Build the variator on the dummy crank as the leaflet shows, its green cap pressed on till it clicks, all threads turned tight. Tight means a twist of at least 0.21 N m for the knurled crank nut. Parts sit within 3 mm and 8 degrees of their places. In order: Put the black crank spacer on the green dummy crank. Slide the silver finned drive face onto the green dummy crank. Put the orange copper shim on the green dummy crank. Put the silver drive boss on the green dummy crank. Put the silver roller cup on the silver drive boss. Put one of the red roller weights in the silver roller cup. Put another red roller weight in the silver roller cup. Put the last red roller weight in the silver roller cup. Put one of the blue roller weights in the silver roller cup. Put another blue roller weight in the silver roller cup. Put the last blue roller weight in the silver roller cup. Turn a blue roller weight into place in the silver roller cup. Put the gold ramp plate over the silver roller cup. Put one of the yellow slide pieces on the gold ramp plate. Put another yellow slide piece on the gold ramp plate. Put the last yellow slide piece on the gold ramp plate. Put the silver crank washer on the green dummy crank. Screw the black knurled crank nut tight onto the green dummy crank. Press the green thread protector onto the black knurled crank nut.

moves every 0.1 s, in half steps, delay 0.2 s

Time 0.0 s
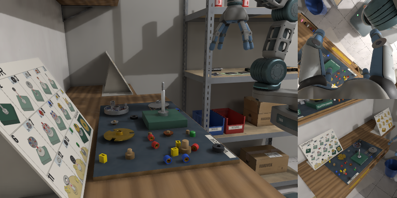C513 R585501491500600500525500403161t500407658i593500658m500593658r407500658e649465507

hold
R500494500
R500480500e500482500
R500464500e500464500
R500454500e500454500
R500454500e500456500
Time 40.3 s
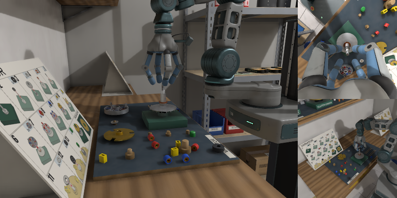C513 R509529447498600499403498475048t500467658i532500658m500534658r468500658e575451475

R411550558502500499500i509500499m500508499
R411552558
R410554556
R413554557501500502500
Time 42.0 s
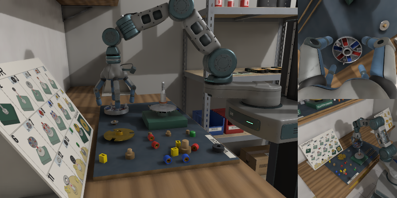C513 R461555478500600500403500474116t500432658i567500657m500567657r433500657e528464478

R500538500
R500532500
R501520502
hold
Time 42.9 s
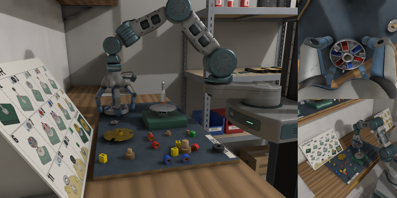C513 R461563478500600500403500475116t500432658i567500657m500567657r433500657e526466478

Rt500505500i495500500m500495500r505500500
Rt500505500i495500500m500495500r505500500
Rt500505500i495500500m500495500r505500500
Rt500500499i499500500m500499500r501500500
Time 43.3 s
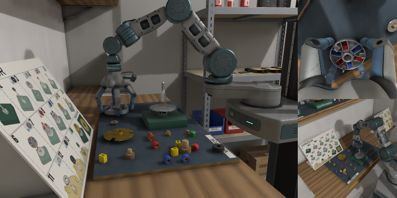C513 R461563478500600500403500475105t500438658i562500657m500562657r438500657e526466478

Rt500507499i488500499m500488499r512500499
Rt500516498i475500497m500475497r525500497
Rt500523497i465500493m500465493r535500493
hold
Rm500467493
R502490499
R502472499
R513450490
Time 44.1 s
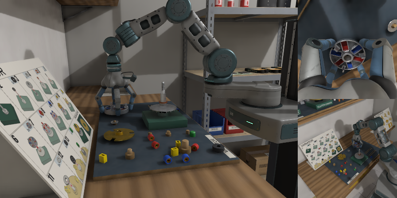C513 R461563478500600500403500475097t500442657i559500657m500558657r442500657e526465478

R534428479
R555416464
R570416453
R579420448
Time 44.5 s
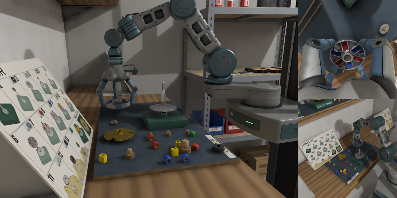C513 R464554476500600500403500475097t500442657i559500657m500558657r442500657e531461477

R582420449502500499500e588470494
R583420448e588478496
R583424448
R586436444
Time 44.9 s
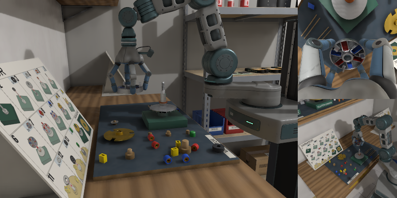C513 R478539467499600500403499474097t500442657i559500657m500558657r442500657e550453474

R591454441499500498500
R585472447
R568490457
R545502470
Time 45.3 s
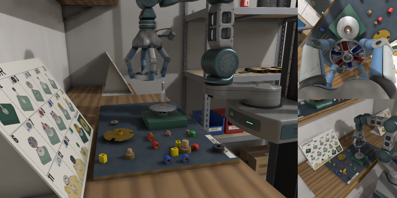C513 R496524456499600501403499475097t500442657i559500657m500558657r442500657e568450474

R525506483
R512504493
hold
R502500499
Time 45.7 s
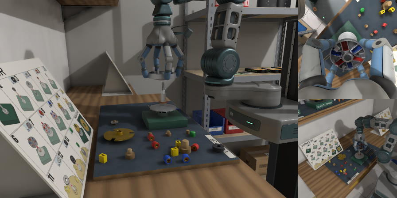C513 R509523447499600500403499475097t500442657i559500657m500558657r442500657e576451475

hold
R500498500
hold
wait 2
R500502500
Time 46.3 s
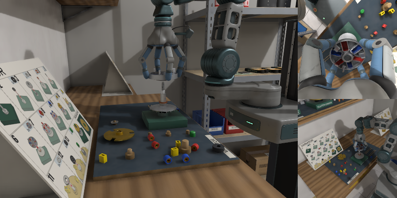C513 R510523447500600500403500475097t500442657i559500657m500558657r442500657e576451474

R500508500500498500500
R500520500
R499534498
R500548500
R500556500
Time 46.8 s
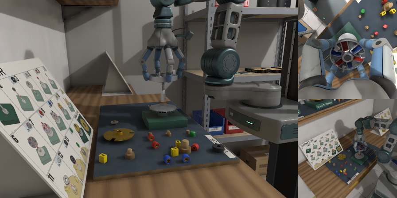C513 R510525447500600500403500474097t500442657i559500657m500558657r442500657e576451474

R503556501
R502552499
R500536500
R500520500
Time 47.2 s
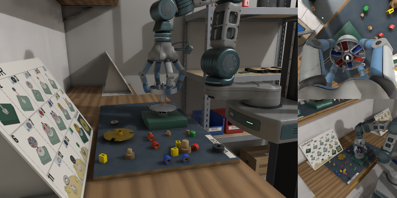C513 R510536447500600500403500474097t500442657i559500657m500558657r442500657e574451473

R500508500
hold
hold
Rt500516498i474500496m500475496r525500496
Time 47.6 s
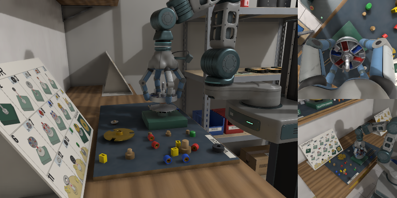C513 R510543447499600500403500474097t500442657i559500657m500558657r442500657e572450473

Rt500505499i491500499m500491499r509500499
Rt500499500i501500500m500501500r499500500
Rt500497500i503500500m500503500r497500500
Rt500495500i505500500m500505500r495500500
Rt500492500i508500500m500508500r492500500
Rt500494500i506500500m500506500
Ri503500500m500503500r496500500
R500498500
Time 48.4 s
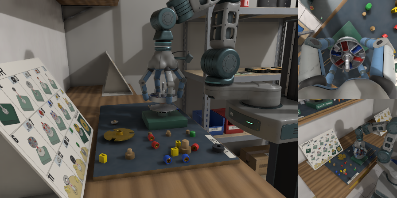C513 R510543447499600500403500474106t500438657i563500657m500562657r438500657e572450473

R500480500t500501500
R500458500
R500432500
R500418500
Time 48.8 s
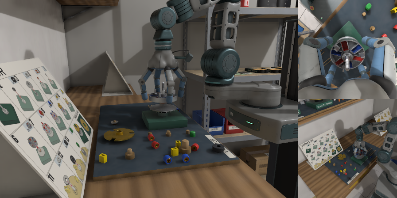C513 R510542447500600500403500474115t500433657i567500657m500567657r433500657e572451473

R500430500
R500456500
R498480501
R500494500
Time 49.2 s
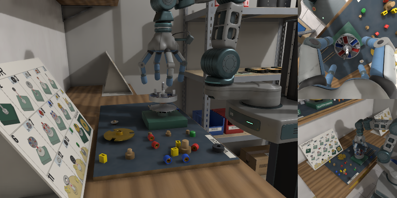C513 R510526447499600500403499474114t500434657i567500657m500567657r433500657e576451474

hold
R500500500
R499500498t500507500i494500500m500494500r506500500
R497500486t500513500i488500500m500488500r512500500
R496500468499502498500t500513500i488500500m500488500r512500500
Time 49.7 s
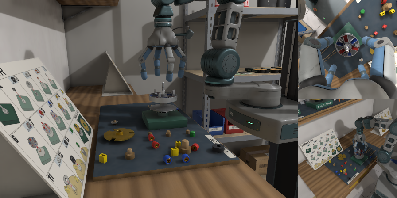C513 R510524447500600500403500474114t500434657i567500657m500567657r433500657e576451474

R491506439499508498500t500512500i488500500m500488500r512500500
R487516416500516500500t500512500i488500500m500488500r512500500
R484530403501520502500t500512500i488500500m500488500r512500500
R485544405500522500500t500511500i488500500m500488500r512500500
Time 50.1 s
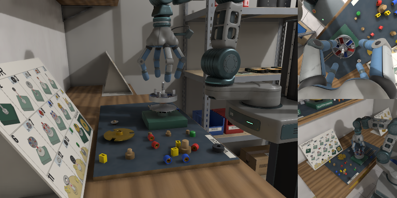C513 R509524440500600500403500476089t500448657i555500657m500555657r445500657e573451471

R485558409498526501500t500511500i488500500m500488500r512500500
R486568414498528501500t500511500i488500500m500488500r512500500
R488570417498528501500t500511500i488500500m500488500r512500500
R488570417498526501500t500511500i488500500m500488500r512500500
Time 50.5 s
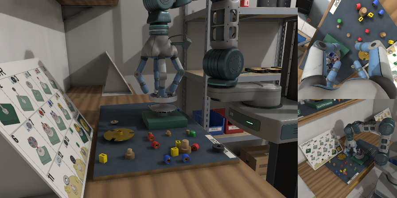C513 R506531422501600501400501490064t500460657i543500658m500543658r457500658e564450458

R486568423498522501500t500504500i490500500m500493500r507500500
R488562431498518501500t500504500i495500500m500495500r506500500
R492552449499512503500i497500499m500497499r503500499
R495540466499506503500t500508497i490500495m500489495r511500495
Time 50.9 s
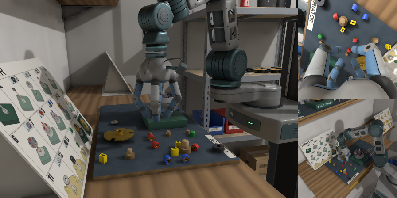C513 R503548402501600500401501512035t500474657i528500658m500528658r472500658e554453443

R497526483t500502499i495500498m500495498r505500498
R497516495t500506497i489500496m500489496r511500496
Rt500499501i501500501m500502501r499500501
Rt500504499i496500498m500496498r504500498
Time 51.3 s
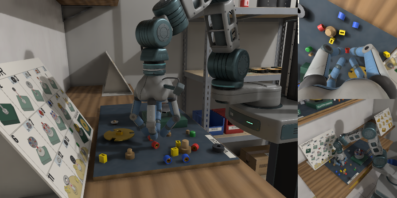C513 R501557394500600501402500518023t500479656i520500655m500521655r479500655e549456435

Rt500495502i507500503m500506503r493500503
Rt500496502i506500503m500505503
Rr494500503
hold
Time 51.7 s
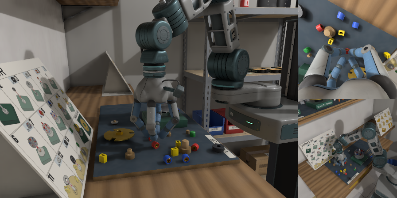C513 R501558394500600500402500518019t500481655i518500654m500519654r482500654e548456434

hold
R502514499
R503526501
R503528501
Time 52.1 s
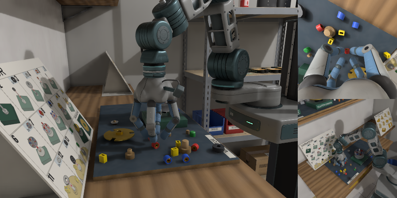C513 R501558394500600500402500518029t500476658i524500657m500523657r476500657e548456435

R500522500
R500514500
hold
R500500500
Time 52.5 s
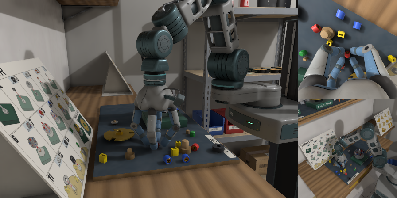C513 R501564394500600500402500518029t500476658i524500657m500524657r476500657e547457433

hold
Rt500505500i495500500m500495500r504500500
hold
Rt500505500i495500500m500495500r504500500
Rt500505500i495500500m500495500r504500500
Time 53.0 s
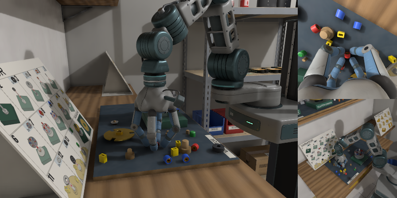C513 R501564394500600500402500518027t500477658i523500657m500523657r477500657e546457433

Rt500505500i495500500m500495500r504500500
Rt500501500i495500500m500499500r504500500
Rt500503498i497500498m500496498r502500499
Rt500505497i493500496m500492496r506500497
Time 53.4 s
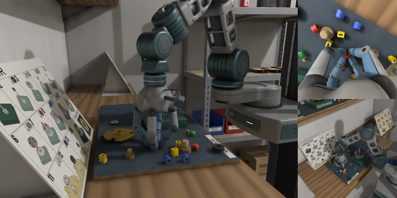C513 R501564394500600500402500518017t500483658i518500658m500518658r481500658e546457433

hold
Ri494500497
R500498500
R500484500
R500466504
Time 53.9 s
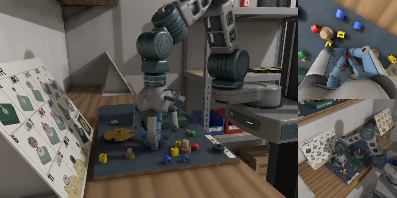C513 R501564394500600500402500518016t500483657i517500657m500518658r482500657e546457433

R500440521500498500500
R502418540
R502408556500496500500e537478564
R503406565502494499500
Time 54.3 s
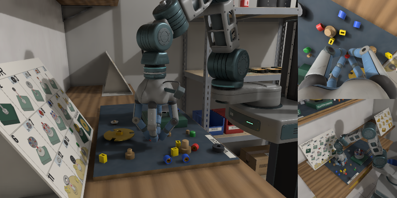C513 R501557396499600500401499517016t500483657i517500657m500518658r482500657e550455436

R504408571501492497500
R504416576501492497500
R505438589502492499500
R505462603502492499500
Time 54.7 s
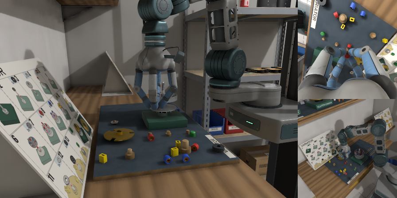C513 R502537409500600500401500513016t500483657i517500657m500518658r482500657e558451450

R505492605502494499500
R505518598502496499500
R503530574
R503532549500498500500
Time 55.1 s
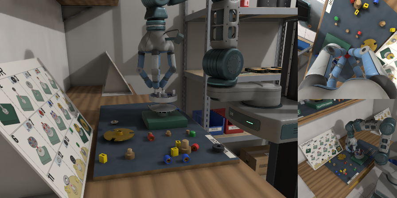C513 R503528429500600500400500507016t500483657i517500657m500518658r482500657e566450462

R501524527
R501516511
R499508503
hold
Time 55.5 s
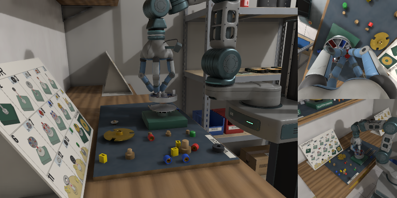C513 R504534441500600500400500506016t500483657i517500657m500518658r482500657e569450468

R500500500
hold
hold
R499508498500502500500
R499516498500504500500
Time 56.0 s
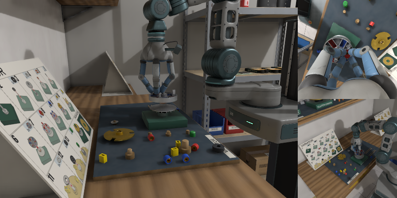C513 R504535441500600500400500506016t500483657i517500657m500518658r482500657e568450467

R499516498
R500510500
hold
R500502500
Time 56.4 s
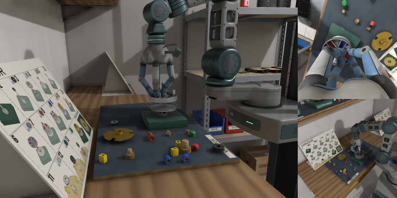C513 R504537441500600500400500507016t500483657i517500657m500518658r482500657e567450467

hold
hold
hold
Rt500503499i496500498m500495498r504500498
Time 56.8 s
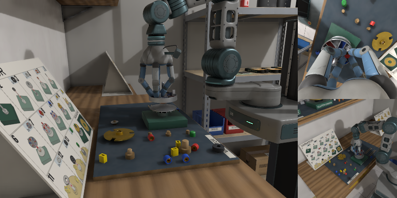C513 R504538441500600500400500507016t500483657i517500657m500518658r482500657e567450467

Rt500501499i499500499m500498499r501500499
Rt500499500i501500500m500501500r499500500
Rt500498500i502500500m500503500r497500500
Rt500498500i502500500r498500500
hold
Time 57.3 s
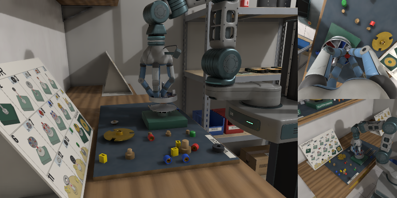C513 R504538441500600500400500507017t500482658i518500657m500518658r481500657e567450467

hold
hold
Ri501500500r499500500
hold
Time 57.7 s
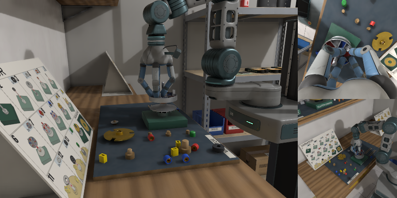C513 R504538441500600500400500507021t500480658i519500657m500520657r480500657e567450467

Rm500502501r498500501
R500492500t500496500i505500501m500506501r494500501
R500478500i504500500m500507500r493500501
R500458500m500505500r497500500
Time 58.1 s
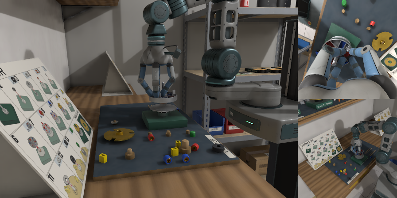C513 R504538441500600500400500507021t500480658i520500657m500520657r479500657e567450467

R498434497m500501500
R496440472500506500500m500499500r502500500
R491470439502514499500
R487514416502522499500
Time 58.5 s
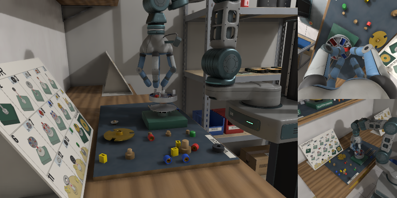C513 R504528440499600500400499508030t500476658i523500657m500525658r475500658e570450467

R487552416500528500500
R488576426500532500500
R488586431498534501500
R489586432498532501500
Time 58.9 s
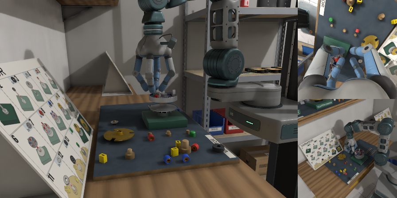C513 R501533424500600501403500525030t500476658i524500657m500525658r476500658e564450459

R493580439498528501500
R494570453498522501500
R495556466498514501500
R496538481
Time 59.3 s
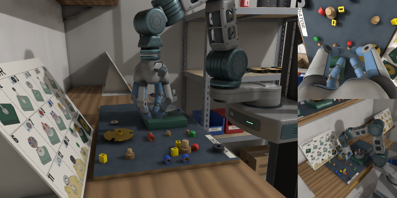C513 R499550410501600501411500546030t500476658i524500657m500525658r476500658e554452446

R500522491498502501500
R501512497
hold
hold
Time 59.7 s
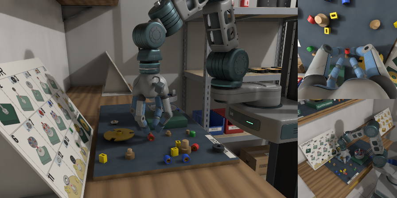C513 R498557407500600500413500550030t500476658i524500657m500525658r476500658e549454441

hold
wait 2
R498514501500502500500
R498526501
R501528502
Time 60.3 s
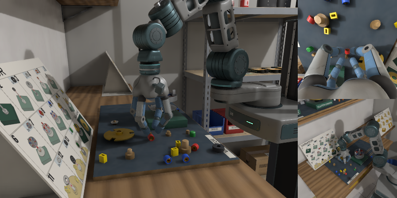C513 R498558407500600500414500550030t500476658i524500657m500525658r476500658e549454441

R501522502
R503514501
R500506500
hold
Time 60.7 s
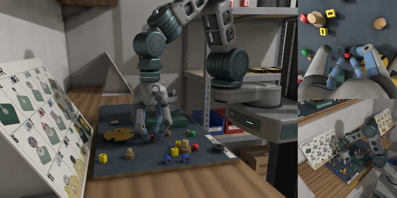C513 R498564407500600500414500551030t500476658i524500657m500525658r476500658e547455439

hold
Rt500505500i496500500m500494500r506500500
hold
Rt500505500i496500500r506500500
Rt500505500i496500501m500494500r506500500
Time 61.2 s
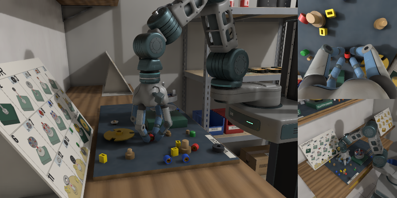C513 R498564407500600500414500551028t500477658i523500657m500524658r477500658e546456439

Rt500505500i496500501m500494500r506500500
Rt500500499i498500500m500499499r501500499
Rt500503498i495500497m500494497r506500497
Rt500505497i493500496m500492496r508500496
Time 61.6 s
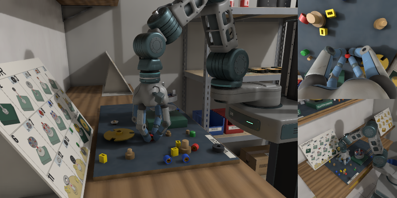C513 R498564407500600500414500551017t500482659i519500659m500518659r483500659e546456439

Rt500505498i494500496m500493496
hold
R500490500
R500472500500502500500
